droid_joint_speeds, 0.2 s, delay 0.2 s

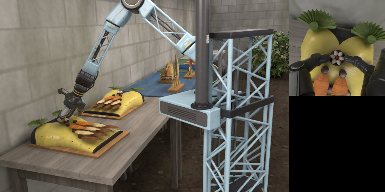R joints -32 42 12 108 68 -10 19, 655 510 907, 44 33 -84, 62 -78 3, 39, tips 0 -32 158, 30 127 155, 0 31 162, -30 126 155. Torso joints 531. Base. Camera -791 1042 1399, 77 -58 -25, -61 -79 -4

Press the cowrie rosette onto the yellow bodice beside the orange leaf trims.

[-0.01, 0.00, -0.01, 0.00, 0.00, 0.00, 0.00, 0.73, 0.000, -0.012, 0.005, 0.000, 0.000, 0.000, 0.000, 0.022, 0.008, 0.000, 0.000, 0.000, 0.000, 0.000, 0.000, 0.00]
